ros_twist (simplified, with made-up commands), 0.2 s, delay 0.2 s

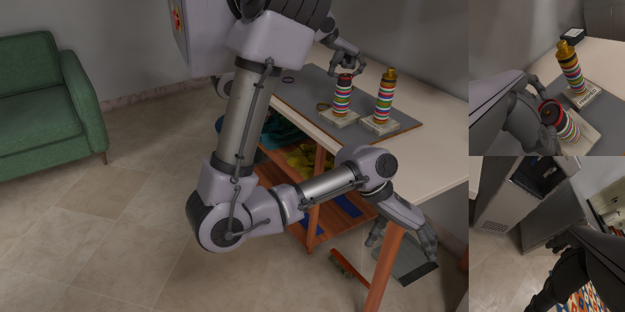R 299 -289 700, -8 -23 -97, 89 -46 3, 96, tips 15 -12 123, 26 105 124, 5 106 125, -16 106 122, -40 102 103. L 458 272 826, -1 -12 -99, -100 -1 1, 28, tips 16 -17 109, 24 -75 110, 5 -44 67, -12 -41 60, -27 -39 54. Base. Camera -166 -732 1363, 19 78 -59, 96 -26 -4

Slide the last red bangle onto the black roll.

right_twist: {linear: {x: 0.000, y: 0.000, z: 0.000}, angular: {x: 0.00, y: 0.00, z: 0.00}}
right_gripper: {position: 0.096}
right_thumb: {thumb_x: 0.000, thumb_y: 0.000, thumb_z: 0.000}
right_index: {index_x: 0.000, index_y: 0.000, index_z: 0.000}
right_middle: {middle_x: 0.000, middle_y: 0.000, middle_z: 0.000}
right_ring: {ring_x: 0.000, ring_y: 0.000, ring_z: 0.000}
right_little: {little_x: 0.000, little_y: 0.000, little_z: 0.000}
left_twist: {linear: {x: 0.000, y: -0.006, z: -0.035}, angular: {x: -0.70, y: 0.06, z: 0.03}}
left_gripper: {position: 0.013}
left_thumb: {thumb_x: 0.000, thumb_y: 0.000, thumb_z: 0.000}
left_index: {index_x: 0.000, index_y: 0.000, index_z: 0.000}
left_middle: {middle_x: 0.000, middle_y: 0.000, middle_z: 0.000}
left_ring: {ring_x: 0.000, ring_y: 0.000, ring_z: 0.000}
left_little: {little_x: 0.000, little_y: 0.000, little_z: 0.000}
cmd_vel: {linear: {x: 0.000, y: 0.000}, angular: {z: 0.00}}
